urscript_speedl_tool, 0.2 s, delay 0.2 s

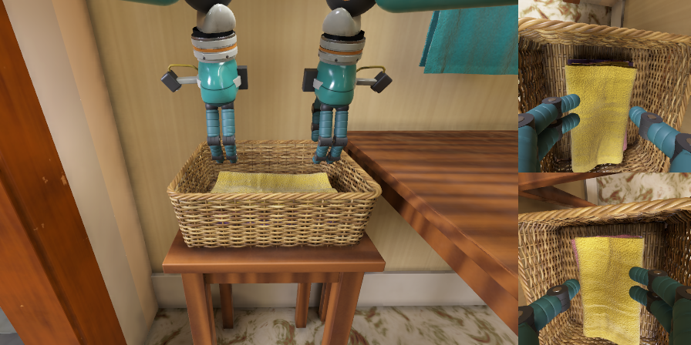R 112 132 421, -1 96 28, 1 28 -96, 53, tips 0 -36 145, 12 34 146, -12 35 146. L -56 128 417, 2 96 29, 0 -29 96, 53, tips 0 36 146, 12 -34 147, -12 -35 147. Base. Head 0 24. Camera 957, 0 41 91, 100 0 0

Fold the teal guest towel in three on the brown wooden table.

speedl(in_tool([0.009, -0.051, -0.072, -0.01, -0.08, -0.02]), a=5) # right
rq_move(148) # right
set_thumb([0.000, 0.000, 0.000]) # right
set_index([0.000, 0.000, 0.000]) # right
set_middle([0.000, 0.000, 0.000]) # right
speedl(in_tool([0.008, 0.051, -0.071, -0.01, -0.08, -0.02]), a=5) # left
rq_move(148) # left
set_thumb([0.000, 0.000, 0.000]) # left
set_index([0.000, 0.000, 0.000]) # left
set_middle([0.000, 0.000, 0.000]) # left
set_base([0.000, 0.000, 0.00])
set_head([0.00, 0.00])
